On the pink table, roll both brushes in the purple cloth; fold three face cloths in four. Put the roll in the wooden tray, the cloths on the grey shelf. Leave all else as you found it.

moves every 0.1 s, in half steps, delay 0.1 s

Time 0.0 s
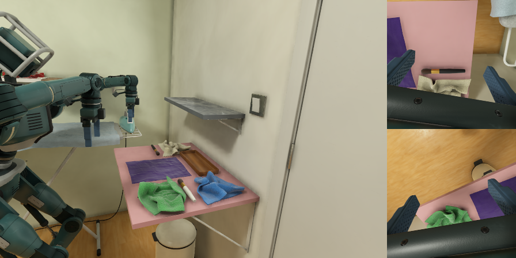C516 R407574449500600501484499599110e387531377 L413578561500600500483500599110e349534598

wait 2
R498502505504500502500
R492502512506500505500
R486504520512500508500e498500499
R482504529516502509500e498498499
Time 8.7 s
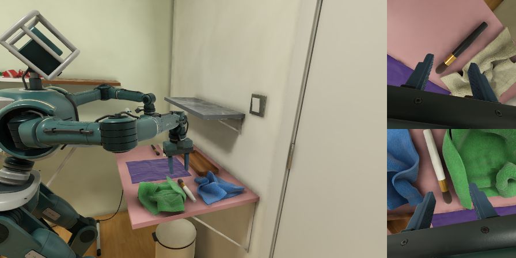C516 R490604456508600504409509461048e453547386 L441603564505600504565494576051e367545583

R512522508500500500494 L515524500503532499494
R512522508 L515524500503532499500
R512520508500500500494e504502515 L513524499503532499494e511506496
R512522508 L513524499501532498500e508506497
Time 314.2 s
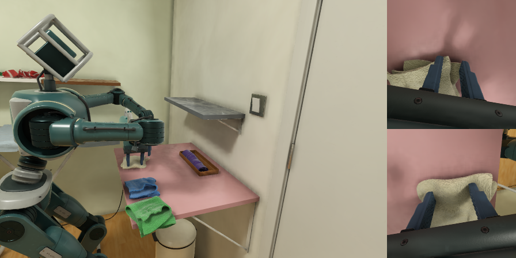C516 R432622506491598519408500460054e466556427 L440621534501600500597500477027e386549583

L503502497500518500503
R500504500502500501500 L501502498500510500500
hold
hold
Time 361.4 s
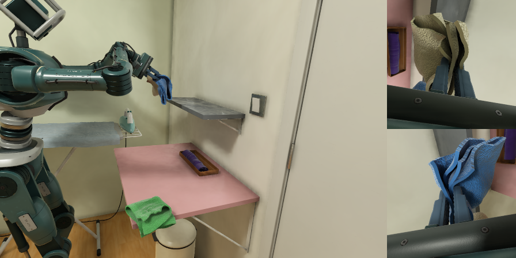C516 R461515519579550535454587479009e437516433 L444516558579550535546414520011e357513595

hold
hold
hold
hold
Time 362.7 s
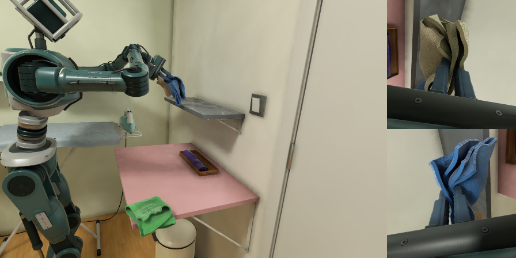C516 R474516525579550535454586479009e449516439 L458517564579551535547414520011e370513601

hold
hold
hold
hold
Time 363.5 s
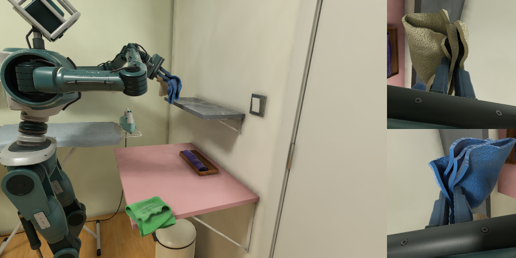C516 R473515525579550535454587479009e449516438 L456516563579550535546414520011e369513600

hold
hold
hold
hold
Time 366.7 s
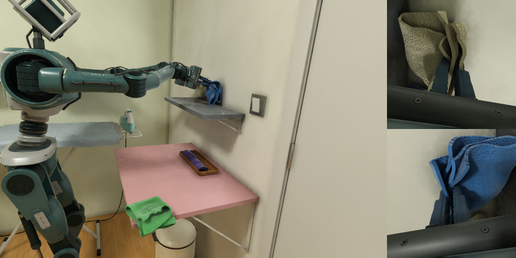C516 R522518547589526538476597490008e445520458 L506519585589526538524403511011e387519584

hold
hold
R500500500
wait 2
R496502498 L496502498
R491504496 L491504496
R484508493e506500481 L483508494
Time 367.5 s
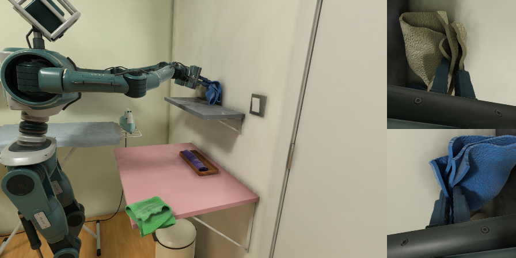C516 R521518546588526539476597490008e445520457 L506519584589526538524403511011e386519585

R479512488e507506475 L477512492
R475514487 L474514490
R474516488 L474514488
R474516488500500500500 L474516488
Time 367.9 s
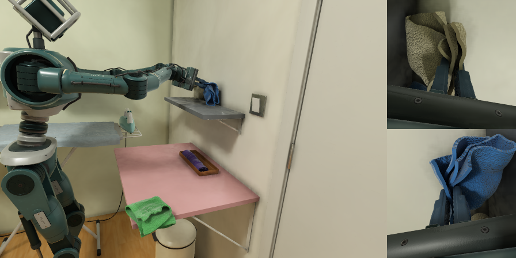C516 R517521544589526539476597490008e446522452 L501522582589526538524403511011e383522589

R474516488499500502500 L474516488499500502500
R474514488498500504500 L474514490498500504500
R474516490 L474514488
R474518488499500502500 L474518488499500502500
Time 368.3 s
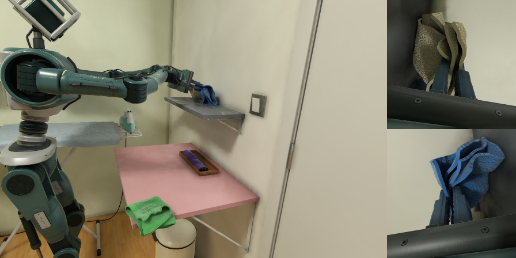C516 R511524542588528538474596489008e447525448 L495525580588528538525404511011e380524592

R476520489499500502500 L476520489498500504500
R476518489498500504500 L477520492e491500509
R475520491 L478520490499500502500
R477522492499500502500 L478520490499500502500
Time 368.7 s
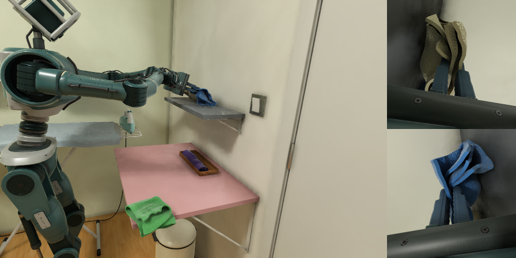C516 R506528539588530538473595488008e447527445 L490529578588530538527405512011e378525594

R478522490499500502500 L478522490498500504500
R478522490498500504500 L478522490
R478524490498500504500e501504487 L476522489498500504500
R478524490498500504500 L475522491498500504500
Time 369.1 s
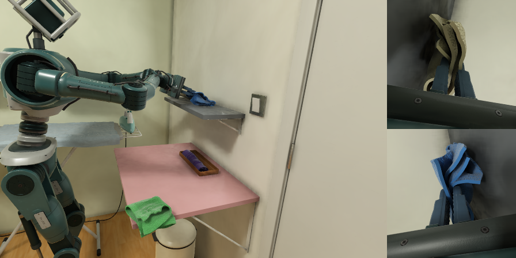C516 R501533537587532538471595487008e448530442 L485534575587532538529405513011e375527596

R478520490498500505500 L478522490498500504500
R476522489498500505500 L478522490498500505500
R476522489498500505500 L478522490
R479520493 L480518491498500504500
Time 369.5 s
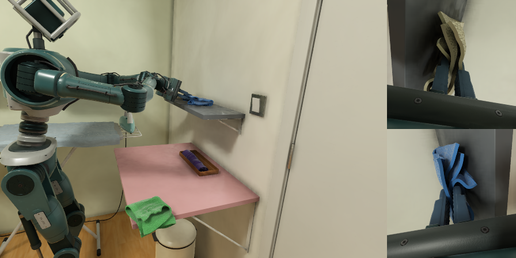C516 R496538535586535538468594486008e448532440 L480539573586536537532407515011e373529597

R485514493498500504500 L485514493500500504500
R491510496 L491510496
L496504498499500502500
hold
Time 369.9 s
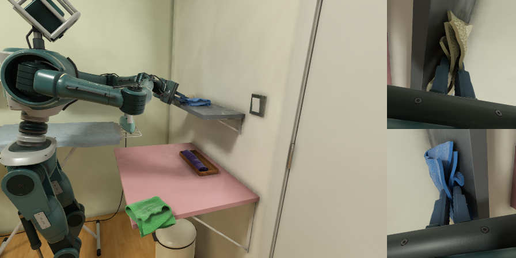C516 R493541534585537537466593485008e448533439 L477542572585537537534407514011e372530598

hold
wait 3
R500498500
R499494497500500500500
R497488497501500498500
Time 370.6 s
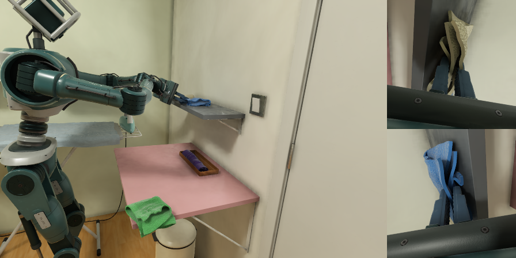C516 R493541534585537537466593485008e448533439 L477541572585537537534407515011e372530598

R494480493502500495500
R493474492504500491500
R493472492504500491500
R493472492504500491500
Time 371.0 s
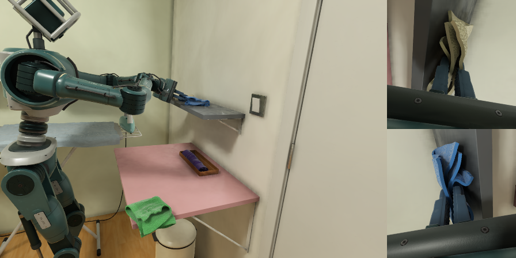C516 R491536532587532538471595487008e448532437 L477541572585537537534407515011e372530598

R493474492504500491500
R493474492503500493500
R494478495502500495500
R495484496502500495500
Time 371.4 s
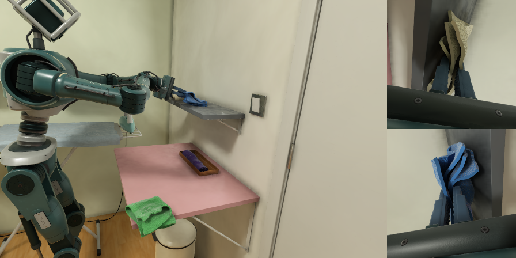C516 R490531531588526539476597490008e448531436 L477541572585537537534407515011e372530598

hold
hold
hold
hold
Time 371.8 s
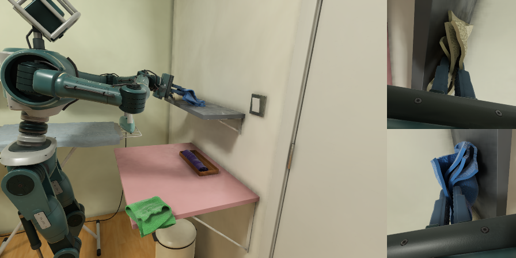C516 R489529530589524539478597490008e448531435 L477541572585537537534407515011e372530598

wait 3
R496504498
R492510499
R486518496
R484524493499500502500
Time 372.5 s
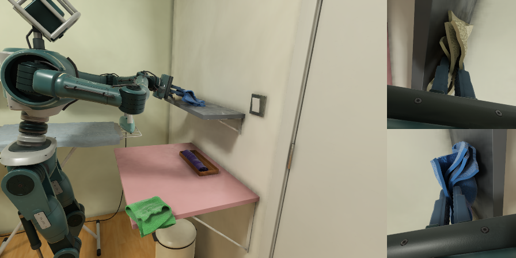C516 R488532530589525539478597490008e448532435 L477541572585537537534407515011e372530598

R482528492498500504500e499504497
R484528493498502505500
R483528494498500505500
R483526494498500505500
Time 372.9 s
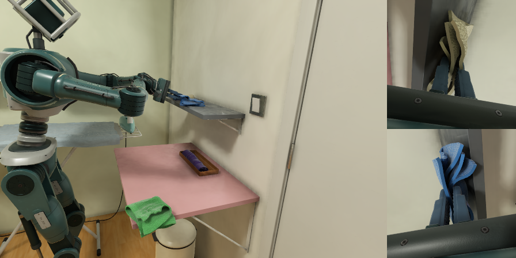C516 R484538529588528538474596489008e448533434 L477541572585538537534407515011e372530598

R488522497498500505500
R494516499
R497508501
R499504502
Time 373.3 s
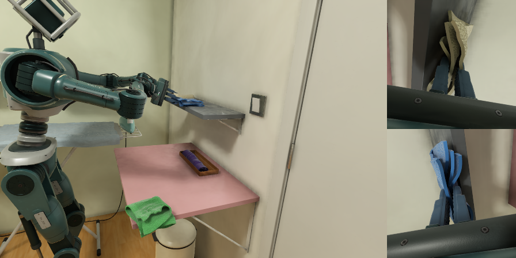C516 R482541528587531538472595488008e447535434 L477541572585537537534407515011e372530598

R503502503
R506502505
R511500505
R513500506
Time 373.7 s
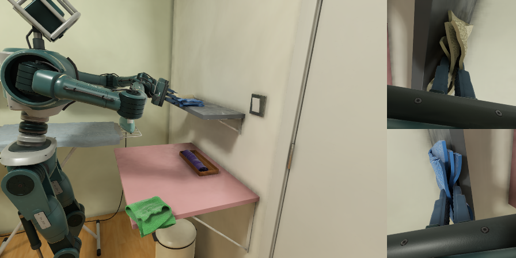C516 R483541529587531538472595488008e447535434 L477541572585537537534407515011e372530598

R515500507
R518500508
R522500510
R524500511
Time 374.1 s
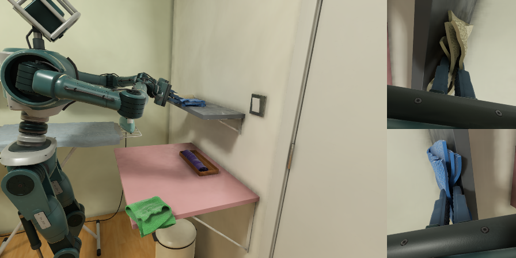C516 R487541530587531538472595488008e447535435 L477541572585537537534407515011e372530598

R525500513
R526500512
R524500511
R518500508
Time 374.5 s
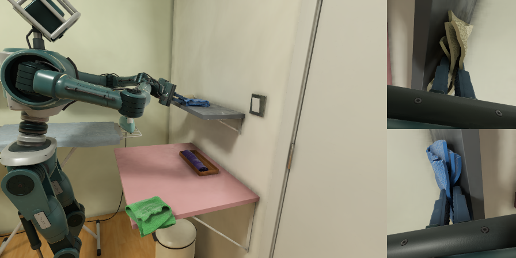C516 R493541533587531538472595488008e447535438 L477541572585537537534407515011e372530598

R509500504
hold
hold
R504502502 L504500502
R505502502 L505502502
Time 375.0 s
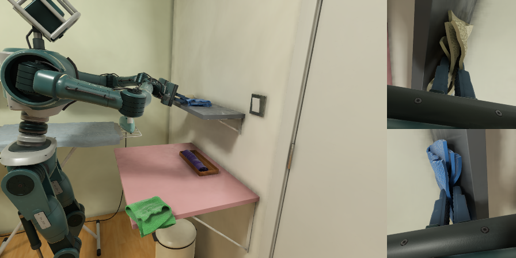C516 R494541534587531538472595488008e447534438 L477541572585537537534407515011e372530598

R509502504 L510502502
R511500505 L514502504
R511500505 L515500507
R511500505 L513500506
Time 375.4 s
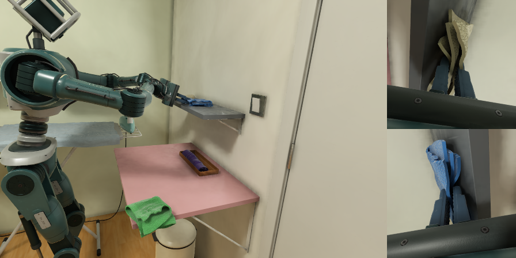C516 R496541535587531538472595488008e447534439 L479542573585538537534407515011e373530597

R509500504 L509500504
R507500503 L507500503
hold
hold
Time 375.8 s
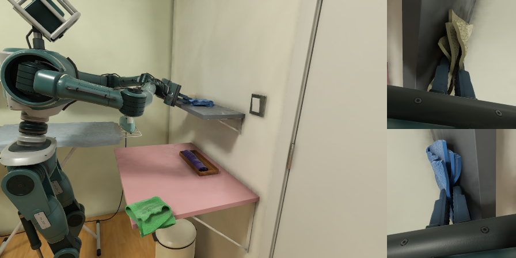C516 R498541535587531538472595488008e447534440 L481542574585537537534407515011e374530596

hold
R500496500500500500510 L502498501500500500510
R502492501500500500519 L504494502500500500517
R504490502 L504490502
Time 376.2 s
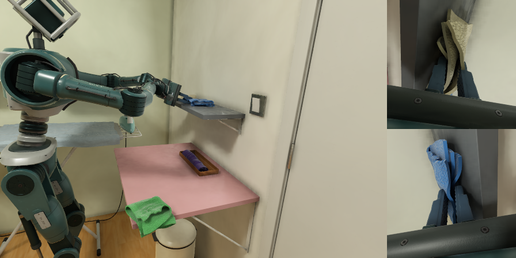C516 R498541535587531538472595488022e447534440 L482541574585537537534407515027e374529596

R504490502500500500514 L504490502500500500509
R504490502 L504492502
R502492501 L504492502
hold
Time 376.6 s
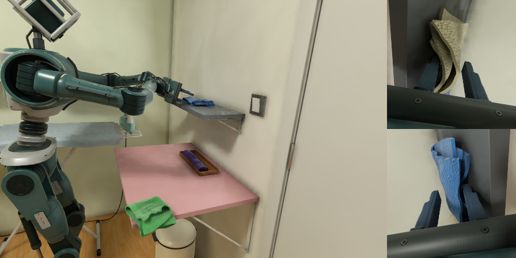C516 R499538536587531538472595488036e447533440 L482539574585537537534407515036e374528596

hold
hold
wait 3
R495500498 L493500497
R487500494 L485500493
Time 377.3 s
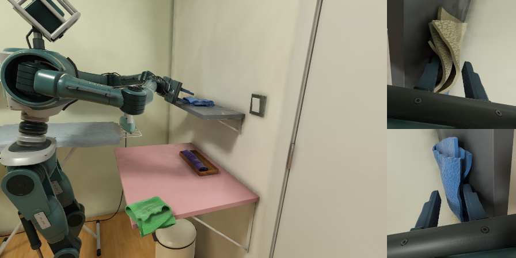C516 R498538536587531538472595488036e447533440 L482539574585537537534407515036e374528596

R480500491 L478498490
R473500488e502496486 L474500488
R471500487 L470500489
R471500487 L471500487
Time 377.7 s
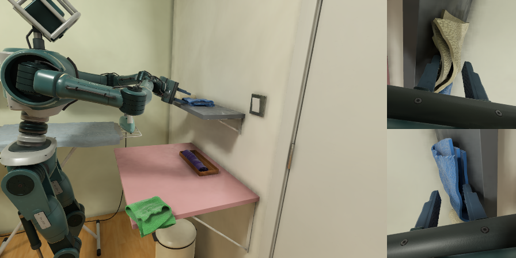C516 R493538533587530538472595488036e448532438 L476539572585537537534407515036e372529598

R471500487 L471500487
R471500487 L470500489e490496507
R471500487 L470500489e490496507
R470500489 L471500487e490498507
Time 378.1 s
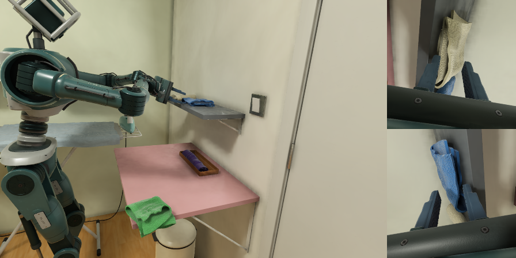C516 R486538530587531538472595488036e448533436 L470539569585537537534407515036e369529600

R471500487 L471500487e490500507
R471500487 L471500487e490500507
R476500489 L478500490
R484500493 L484500493
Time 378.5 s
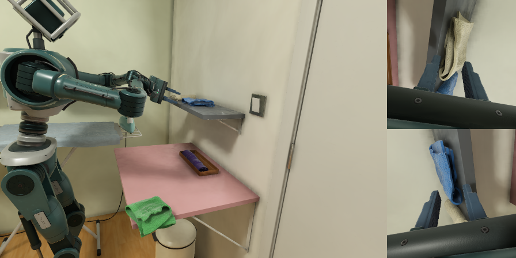C516 R480538528587531538472595488036e448534434 L464539566585537537534407515036e367529601

hold
R498500499 L498500499
hold
hold
R498508486498500504503 L489500500
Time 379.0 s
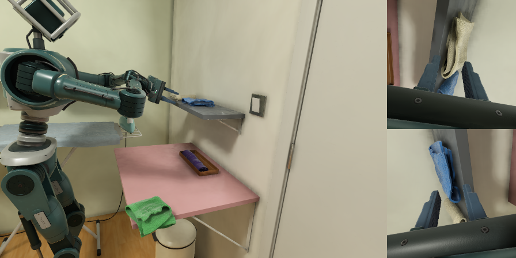C516 R479538527587531538472595488036e448534434 L463539566585537537534407515036e367529601

R498516466497500507511 L478500499499500502500
R496526446496500509500 L469498497
R493534433495500511507 L462498496499500502500
R491542428494500513500 L461500498498500504500
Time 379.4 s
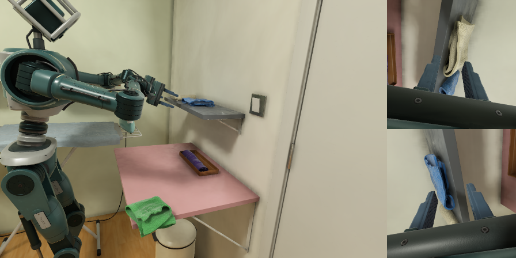C516 R478543517585537537466593485054e447536424 L457539566585538537535408515036e364529603

R492542431494500513507 L464500497
R491544432494500513500 L468502499499500502500
R490544434494498513505e481496435 L474502499499500502500
R487548437494496513500 L479500504498500504500
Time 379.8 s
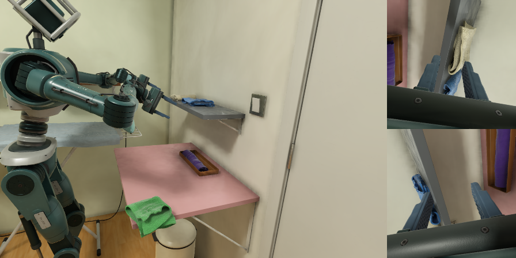C516 R476553502581547536457588481066e443537408 L450539565584540536537408516036e360529605

R487548437495494511506 L481500503
R486550439494492508500 L482500501499500502500
R488550440494492508505 L484502502
R485554441493492510500 L484502502499500502500
